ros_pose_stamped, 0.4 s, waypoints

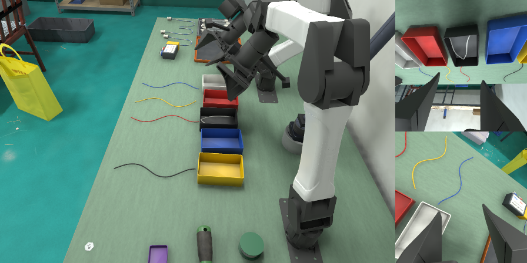R 309 -307 920, 63 3 -77, 55 -72 42, 75. L 207 -68 938, 51 -11 -85, 31 95 6, 75. Camera 299 598 1406, 2 -72 -69, -100 -4 2
right_pose: {position: {x: 0.3093, y: -0.3069, z: 0.9203}, orientation: {x: 0.871, y: 0.359, z: 0.317, w: 0.113}}
right_gripper: {position: 0.0750}
left_pose: {position: {x: 0.2069, y: -0.0679, z: 0.9381}, orientation: {x: 0.160, y: 0.948, z: -0.013, w: 0.273}}
left_gripper: {position: 0.0747}

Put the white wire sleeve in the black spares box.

right_pose: {position: {x: 0.3093, y: -0.3069, z: 0.9202}, orientation: {x: 0.871, y: 0.359, z: 0.317, w: 0.113}}
left_pose: {position: {x: 0.2045, y: -0.0600, z: 0.9361}, orientation: {x: 0.168, y: 0.949, z: 0.003, w: 0.267}}
